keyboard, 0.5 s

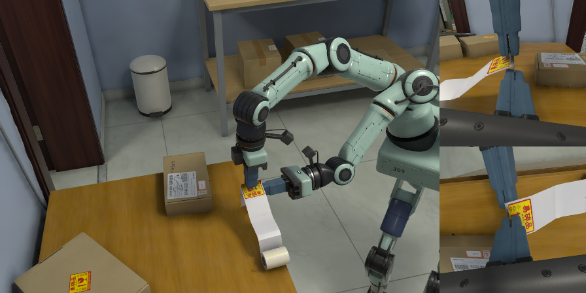R 38 745 849, -1 100 4, 28 5 -96, 1. L 66 786 860, -96 1 -28, -27 21 94, 0. Camera 875, -3 60 80, 100 6 0

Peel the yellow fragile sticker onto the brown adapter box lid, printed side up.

R> f2 z6 L> x1
